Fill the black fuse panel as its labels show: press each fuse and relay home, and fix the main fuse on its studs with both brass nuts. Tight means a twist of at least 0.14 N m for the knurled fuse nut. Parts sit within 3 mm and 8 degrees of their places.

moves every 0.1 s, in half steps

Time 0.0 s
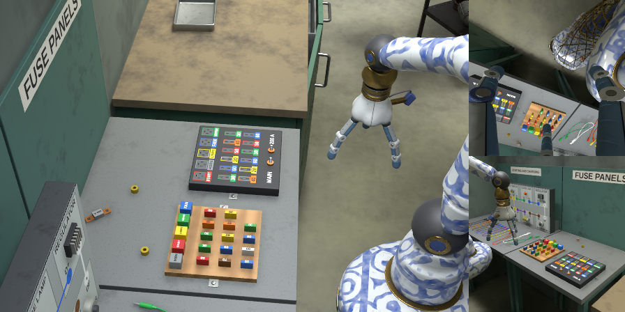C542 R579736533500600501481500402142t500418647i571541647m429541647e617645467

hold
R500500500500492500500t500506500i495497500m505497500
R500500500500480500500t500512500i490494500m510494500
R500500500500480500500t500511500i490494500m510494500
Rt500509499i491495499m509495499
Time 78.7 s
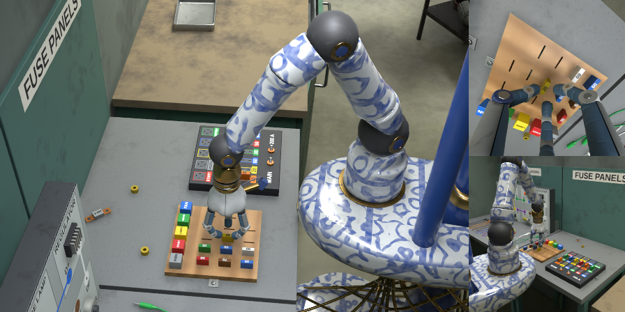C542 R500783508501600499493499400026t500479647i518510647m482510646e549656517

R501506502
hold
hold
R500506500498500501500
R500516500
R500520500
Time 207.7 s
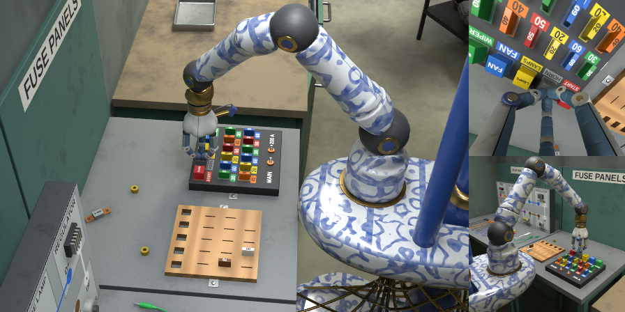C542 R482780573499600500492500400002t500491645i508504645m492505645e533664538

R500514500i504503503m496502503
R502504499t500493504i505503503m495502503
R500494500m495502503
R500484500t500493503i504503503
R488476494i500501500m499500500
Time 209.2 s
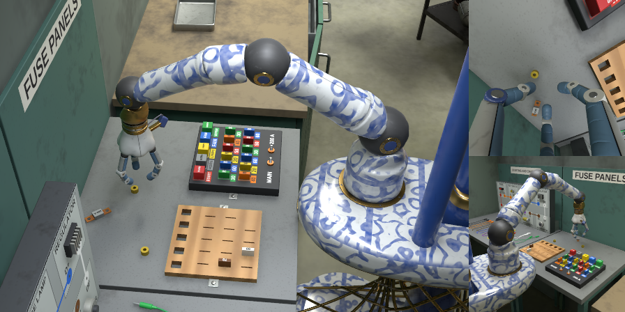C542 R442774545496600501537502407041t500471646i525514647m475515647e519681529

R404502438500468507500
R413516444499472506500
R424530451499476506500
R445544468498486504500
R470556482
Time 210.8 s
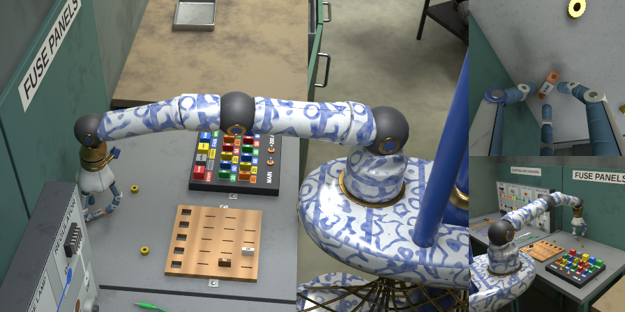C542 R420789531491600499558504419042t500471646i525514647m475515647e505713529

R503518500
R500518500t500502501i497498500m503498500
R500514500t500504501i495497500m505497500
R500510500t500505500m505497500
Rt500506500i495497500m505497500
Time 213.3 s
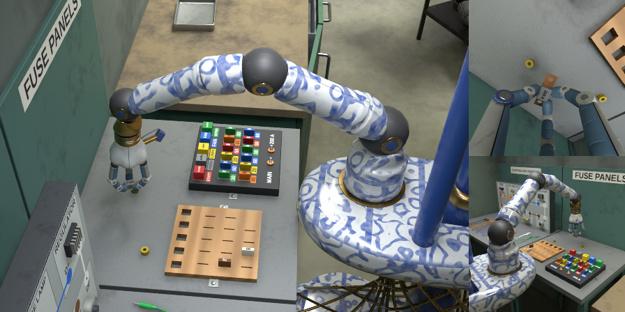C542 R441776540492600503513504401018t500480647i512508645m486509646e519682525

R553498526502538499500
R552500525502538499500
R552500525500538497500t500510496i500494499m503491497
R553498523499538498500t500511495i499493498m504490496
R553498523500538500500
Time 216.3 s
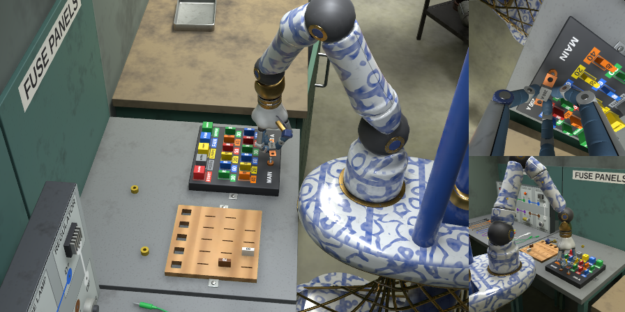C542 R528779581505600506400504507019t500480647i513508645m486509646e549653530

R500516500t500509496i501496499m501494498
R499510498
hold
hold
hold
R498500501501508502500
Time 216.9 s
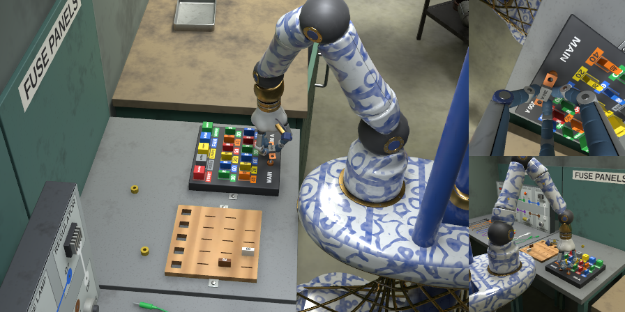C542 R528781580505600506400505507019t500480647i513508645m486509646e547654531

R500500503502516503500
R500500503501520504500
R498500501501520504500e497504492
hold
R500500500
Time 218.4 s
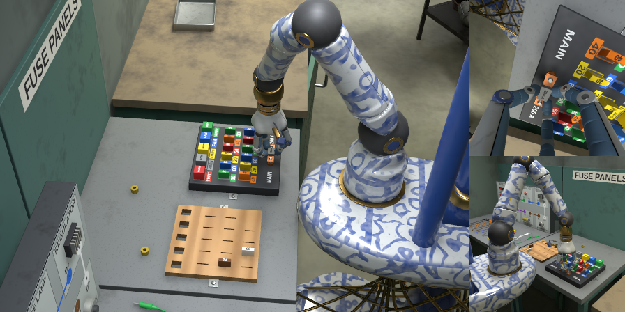C542 R528784581505600506403504522019t500480647i513508645m486509646e543657530

R500512500
R500510500
hold
R500502500
hold
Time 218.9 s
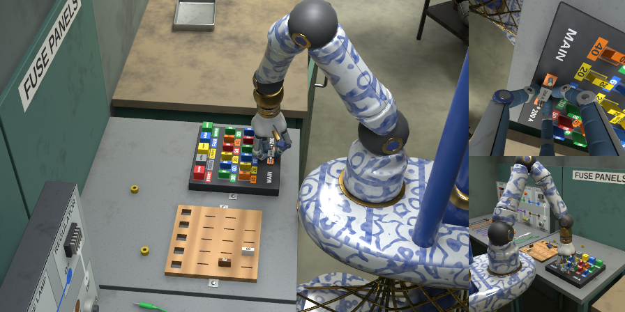C542 R528786581505600506403504522019t500480647i513508645m486509646e542658532

hold
Rt500507497i500496500m502495499
Rt500502499i500499500m501498500
Rt500499500i501500500m499500500
Rt500499500i502501500m499501500
Rt500498500m498501500
Rt500498500i503501500m497501500
Rt500495500i506503500m493503500
Rt500496500i507503501m492504501
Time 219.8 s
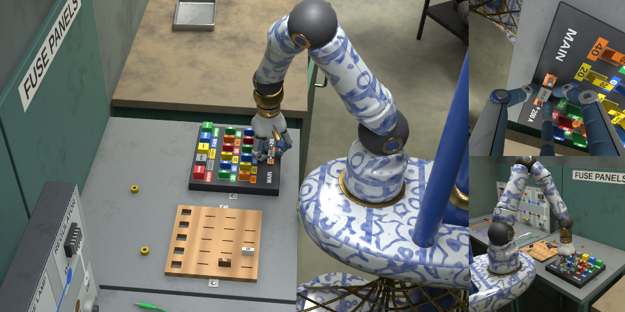C542 R528786581505600506403504522027t500475647i516510645m483511646e542658532

Rm493503501
Ri504502501m497501500
Rm499500500
Ri502501501
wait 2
R500498500
R500488500
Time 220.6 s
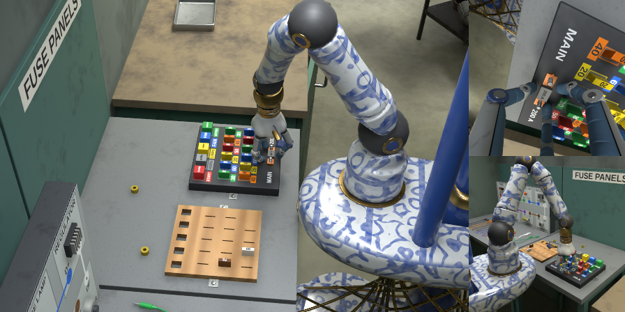C542 R528786581505600506403504522038t500473647i523513647m477514646e542658532

R500478500
R492462499
R478454493500498500500t500502500i499499500m502499500
R452458485498490501500t500504499i496498499m503498499
R428470478498480501500t500502500i499499500m501499500
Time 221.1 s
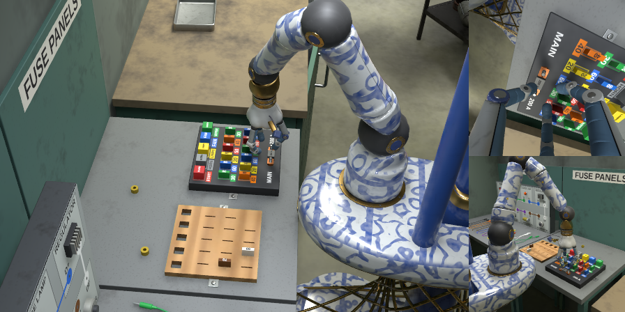C542 R523776579504600506402503519035t500474647i522513647m478513646e548655527

R410484473498472501500e477516477
R400494470496470501500
R396498468496468501500
R395500469497468502500
R395502469497468502500
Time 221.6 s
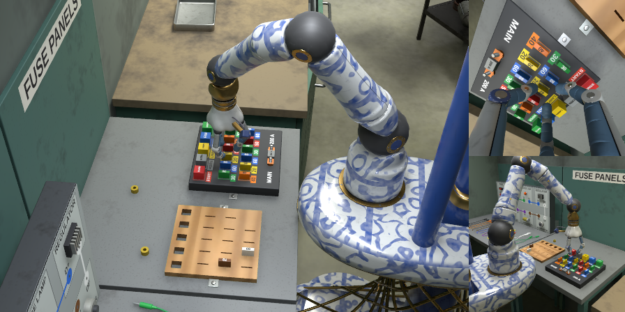C542 R496774571503600505400503492034t500475647i521512647m478513646e539661523

R394502468495466503500e458536496
R395500469495466503500
R396500468495466503500
R395500469497468502500
R395502469497468502500
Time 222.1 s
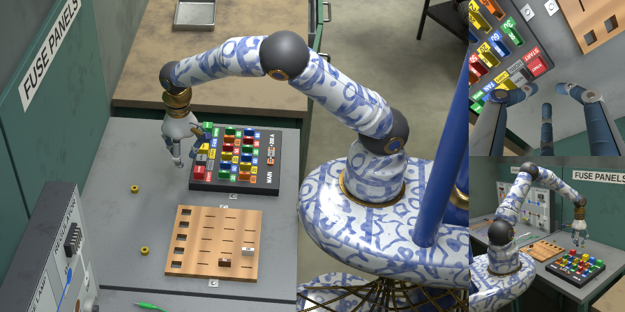C542 R468774563501600502408502462034t500475647i522512647m478513646e527672523

R394502468494466502500
R395506469494468502500e447566515
R407520476497478502500
R423534478500488503500
R449546487
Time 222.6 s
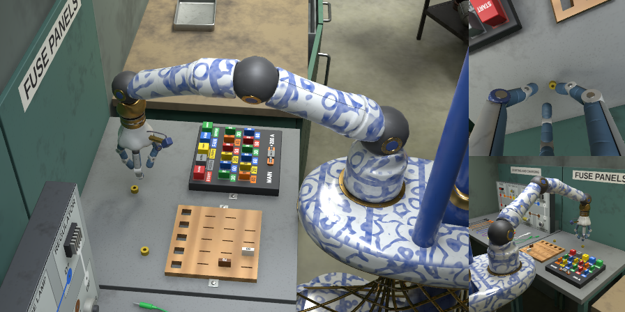C542 R443778555502600500419501442034t500475647i522512647m478513646e514689526

R474552494
R490542500
R497528502498500501500
R500516503
R500508500
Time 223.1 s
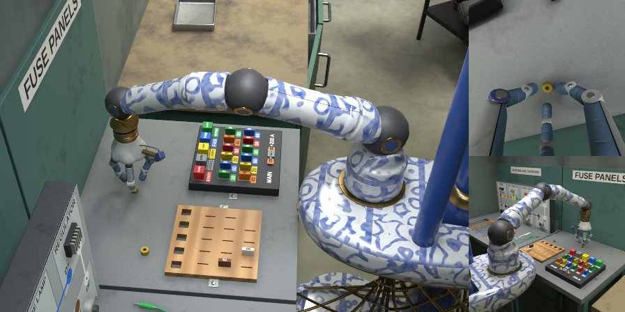C542 R439788554501600499419501441034t500475647i522512647m478513646e510697528

R500502500
R500500500
hold
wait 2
R500506500
R503514500
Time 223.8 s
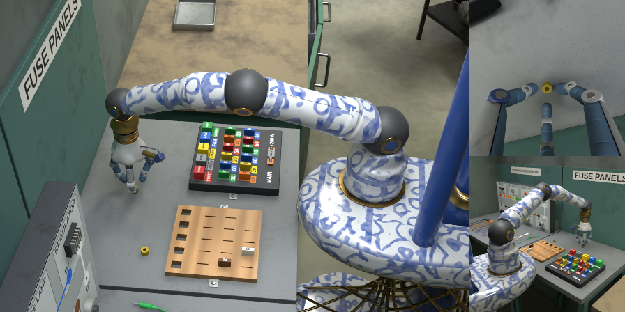C542 R439788554501600499419500441034t500475647i522512647m478513646e510697528

R503518500
R500518500t500503500i497499500m502499500
R500516500t500506500i495498500m504498500
R500512500
Rt500506500i495497500m504498500
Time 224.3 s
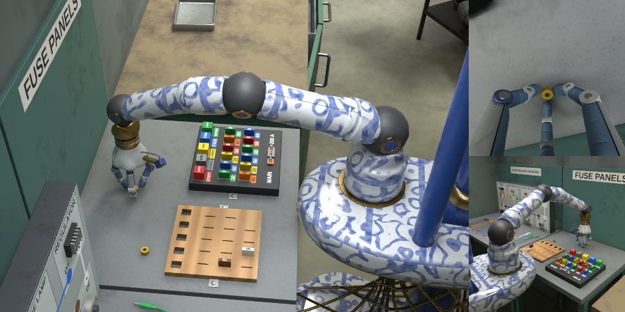C542 R439793554501600499419500441026t500480647i518511647m481511646e509699528

Rt500506500i496497500m504498500
Rt500506500i496497500m504498500
Rt500506500i495497500m504498500
R500500500500498500500t500501499i499499499m504497500
Rt500502499i497498499m501499500
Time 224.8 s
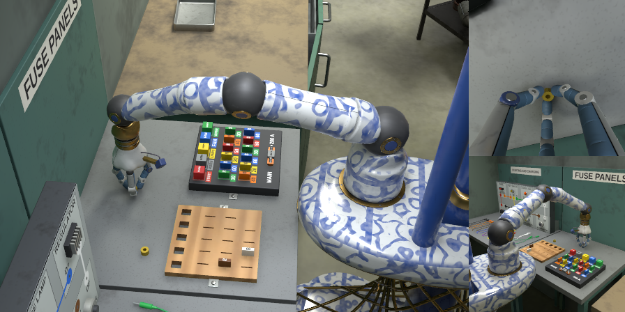C542 R439793554501600499419500441016t500486647i514508648m485509647e509699528

Rt500505497i493496496m505497497
Rt500509496i489494494m508495495
R500498500t500508497i491495496m507496496
R500488500t500507497
R503472500i492494496
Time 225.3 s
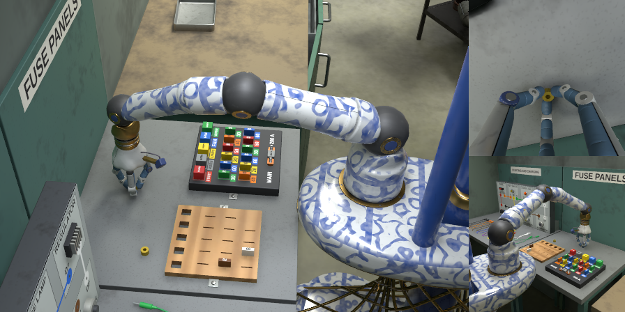C542 R439792554501600499420500441014t500487647i513508647m486508646e510698528

R510452503
R521436505500496500500
R546432509500484500500e535432487
R569440515500474500500e548420485
R593460520500468500500t500508497i490493495m509496496e556416492
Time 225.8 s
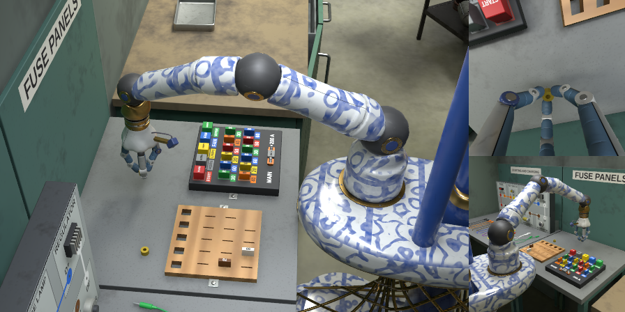C542 R448777556500600500426500433014t500487647i514508647m486508646e517683526

R608480524500464500500t500508496i489492494m510495495
R613494525502464499500t500509496i488492493
R613498525500464497500
R615500526500464497500
R615500526502462499500
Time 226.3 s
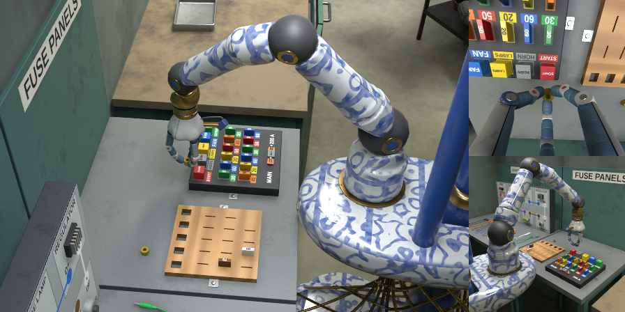C542 R478775563499600500451499413013t500487647i513508647m486509646e534664529

R616500525502462499500e564452521
R615498526499464498500e562458522
R613500528499464498500
R615500526502464499500
R611500524502472499500
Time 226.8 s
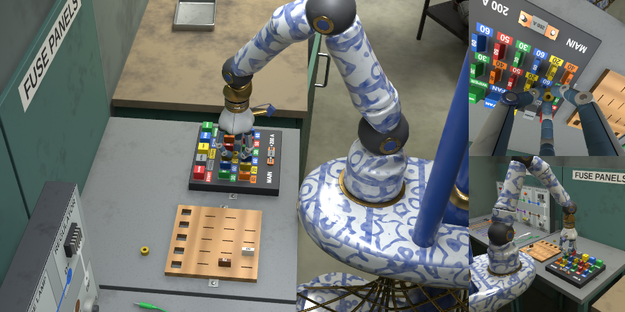C542 R508775570498600500483500401013t500487647i513508647m486509646e552652536

R607500522500480497500
R589504522499488498500
R566508517
R536516509500500497500
R512520504
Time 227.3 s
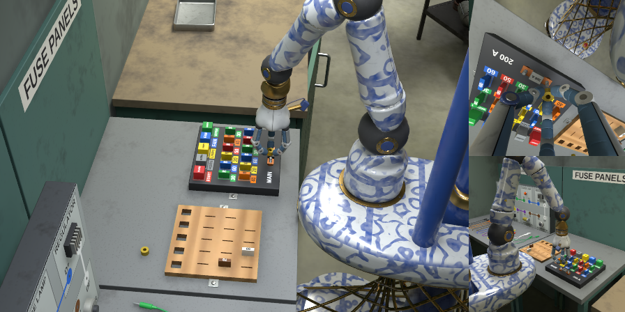C542 R528777574499600499493499400013t500487647i513508647m486509646e563648541

R501518502
R498510501
hold
hold
R500500500
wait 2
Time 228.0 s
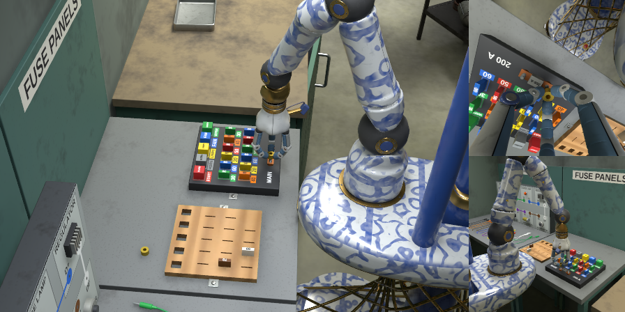C542 R528779574500600500493500400013t500487647i513508647m486509646e560649542

R501502502
R501506502
R501508502
R500508500
R500508500
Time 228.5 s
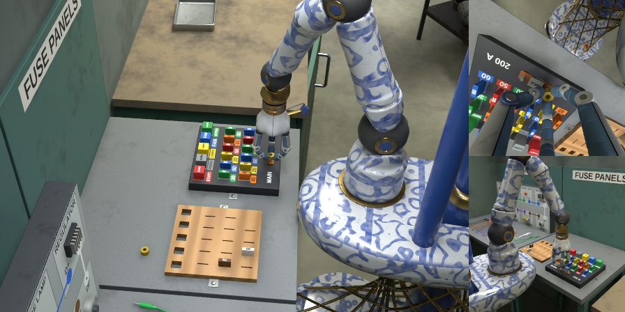C542 R529781574500600500493500400013t500487647i513508647m486509646e558650542

R500510500
R500510500
R500508500t500506497i491495495m508496496
Rt500502499i497498499m503498499
Rt500499500i501500500m499500500
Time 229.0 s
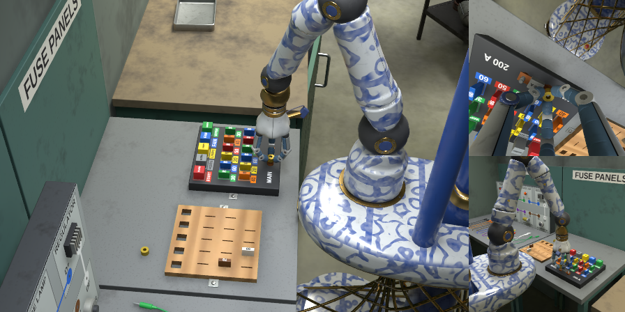C542 R529783575499600500493500400014t500488646i514508647m486509646e556650543

Rt500498501i501500500m499501500
Rt500497501i501500500m498501500
Rt500496501i502500500
Rt500494501i503501500m497502500
Rt500493501i503501499m498501500
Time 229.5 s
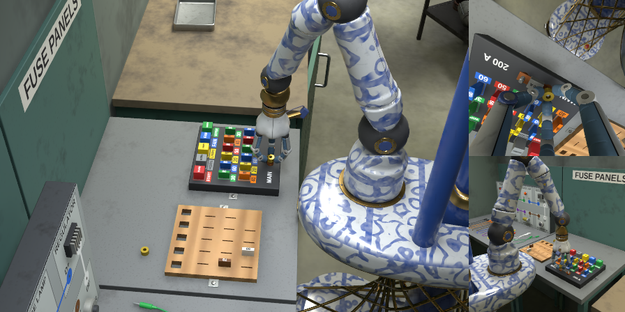C542 R529783575499600500493500400019t500486646i517509647m483510646e556650543

Rt500493501i501501499m500500499
hold
Rt500494502m501499500
R500500500
R500496500t500498502i498499500
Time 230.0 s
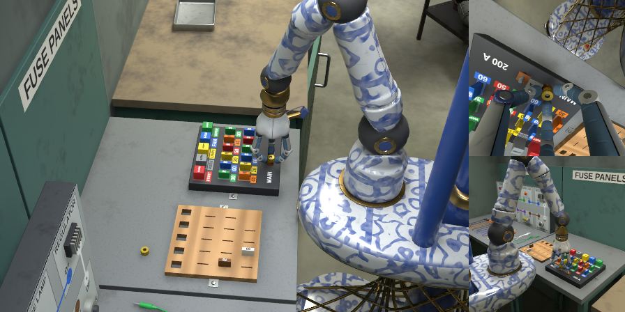C542 R529783574500600500493500400023t500481646i518510646m483510646e557650543

R500482500t500502501i496498500m503498500
R502470499500494500500t500505500
R500476497500466500500t500506499i496498500m503498500
R499490498500436500500t500505500i496498500m503498500
R498498501500420500500i496498500m503498500e505498504
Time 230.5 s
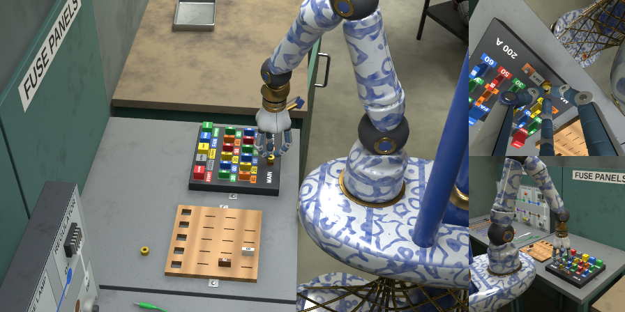C542 R528778574500600500524500403012t500487647i512507647m487508646e562648542

R500498500500422500500t500501500i498499500m501499500
R500498500500452500500t500504498i494496497m506497497
R500498500500482500500t500501500i499499500m500499500
R500500500t500503499i496498498m504498499
R500500500t500505498i494496497m506497497
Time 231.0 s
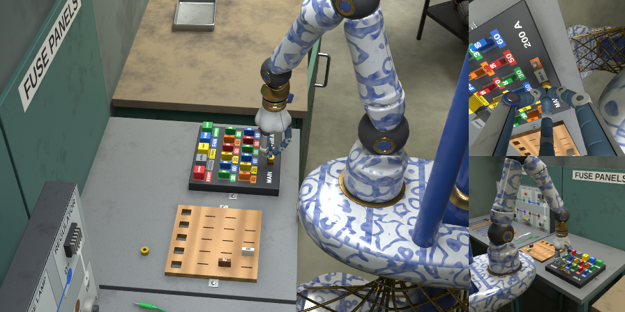C542 R529778574500600500552500415004t500490646i508505645m491505645e563648543

R500502500t500499501i502501501m500500501
R498508501
R498516501t500497501
R500518503
R500514500500508500500e490504514
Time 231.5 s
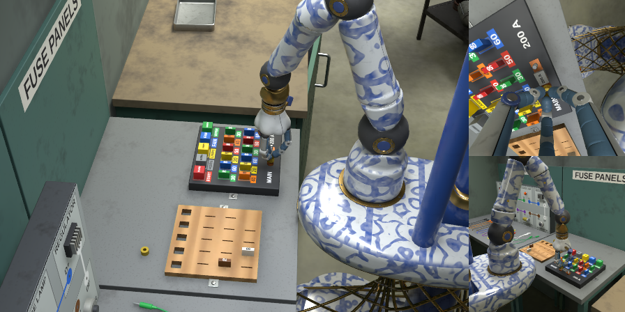C542 R528780574500600500551500414006t500488646i510505646m490505646e560649544

R500510500500544500500e496502512
R500510500500582500500m499501501
R500510500500600500500
R500508500502606499500i500502502
R498508501502608499500m499502502
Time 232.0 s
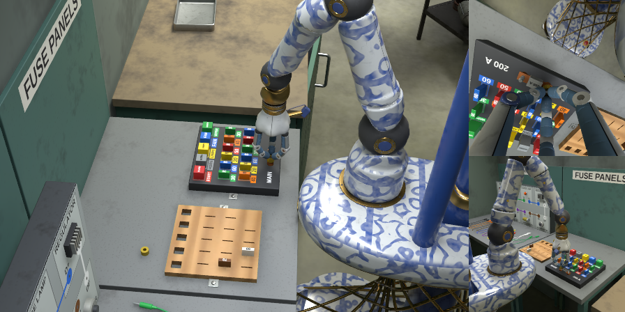C542 R529780574500600500475500403006t500488646i510505646m491505645e559649543

R498510501500608500500
R498510501500608500500m498502502e476508480
R500510500502608499500i500503502
R498510501502608499500m498503502
R498510501500606497500
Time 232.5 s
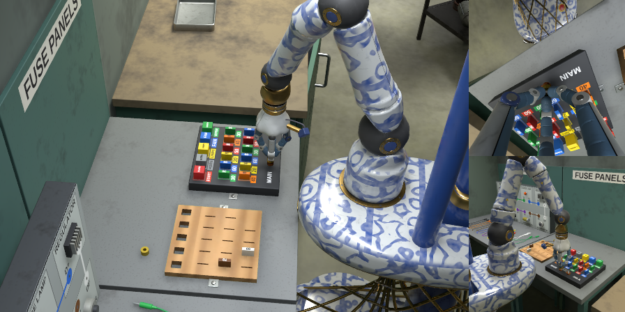C542 R529780574499600500406499466006t500488646i510505646m491505646e556650538

R498510501500608497500
R498510501502608499500i501504503m497504503e470514472
R501510502502608499500e469514470
R501510502500608500500i501505503e466516470
R500510503500606500500
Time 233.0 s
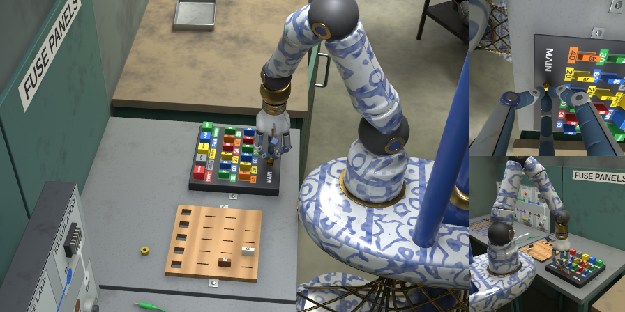C542 R528780574499600500419499559005t500488646i510504646m491504646e551653531

R500510503502608499500i501506502m496505503
R500512500500608497500m496506503
R500510500500606497500
R501510502500606497500i502507503e459532460
R500510503500610500500m496507503e457538460
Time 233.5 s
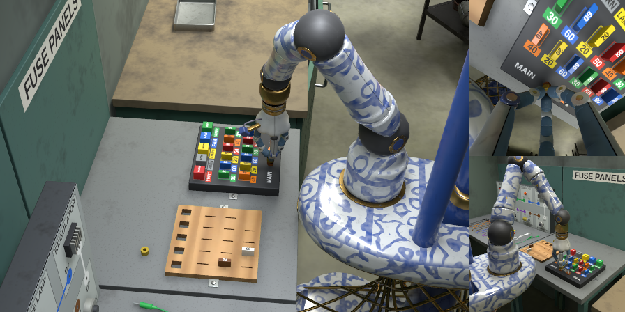C542 R528780574500600500503500600005t500488646i510504646m491504646e544658521

R500510503500608500500i502508503m495507503
R501510502500608500500
R501510502500608497500
R501510502499608498500i503509503m496507503
R501510502500610500500e464546469
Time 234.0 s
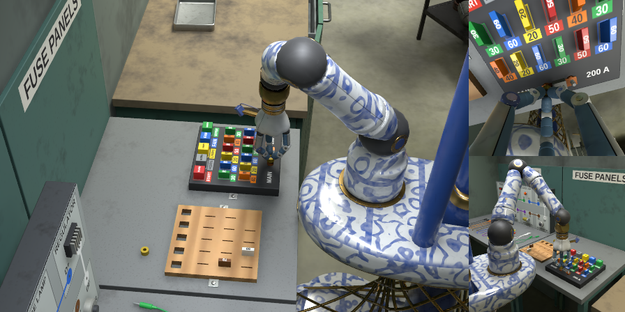C542 R528780574500600500585501553006t500488646i509505646m490506646e536667512

R503510500500608500500i504509503e465546468
R503510500502606499500
R503510500500598500500
R503510500500564500500i504506503m496506504
Ri500496499
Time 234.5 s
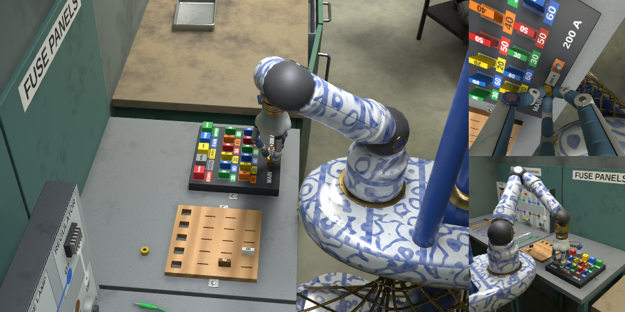C542 R529781574499600500598500479011t500488646i512513649m491506646e530676505

Ri498494498m495506504
Ri498494497
Rm494505504
R499502498i499498499
R500494497500494500500
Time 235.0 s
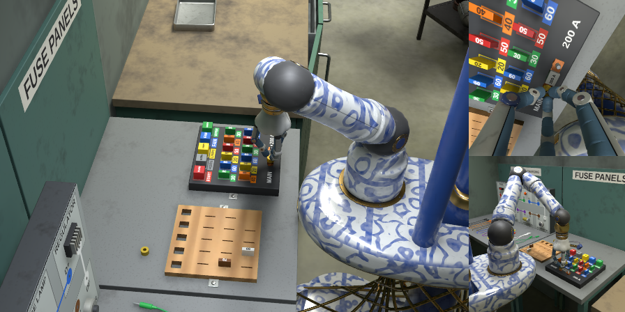C542 R528780574500600500598500479008t500488646i510506646m490508647e530676505

R500492497500458500500m493505504
R502496499500418500500m499499500e520470515
R500498500500398500500m503496497
R500498500500394500500m504495497
R500498500500394500500m503497498e529460531
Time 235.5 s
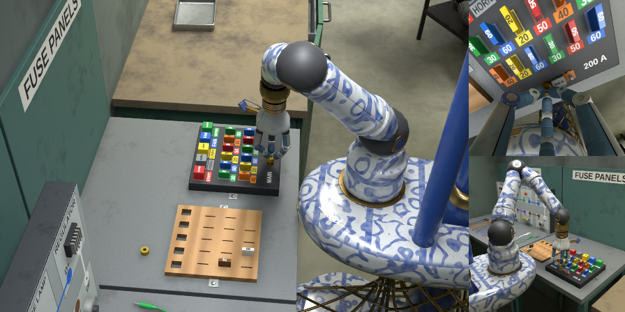C542 R529779574500600500584500555008t500488646i510506646m488507647e536668509

R500498500500394500500
R500498500498394501500
R500498500498396501500e532466538
R498500501500396500500
R498500501500394500500
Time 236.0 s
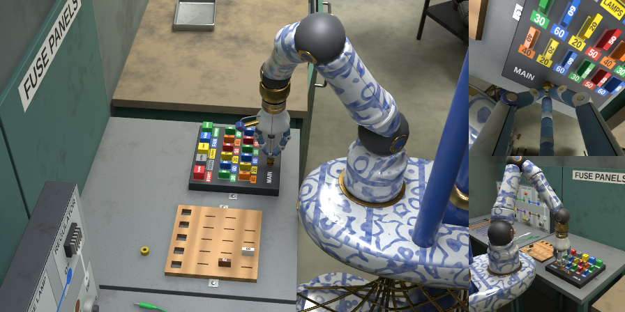C542 R528779574500600500501500600008t500488646i510506646m489506647e544658519

R501498502500394500500e531474540
R500498500498394501500
R499498498498394501500
R500498500500396500500e526484530
R500498500500396500500
